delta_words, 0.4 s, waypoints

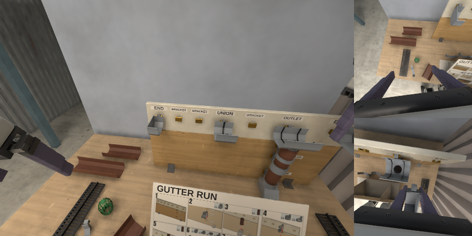R 485 269 316, -1 100 0, 99 1 -15, 40. L -313 267 197, -3 94 34, 99 0 11, 128. Base. Camera 659, 0 54 84, 100 0 0

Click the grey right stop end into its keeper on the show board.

R right 77 down 23 away 40 tipright 1 close 40 L right 0 B500500500
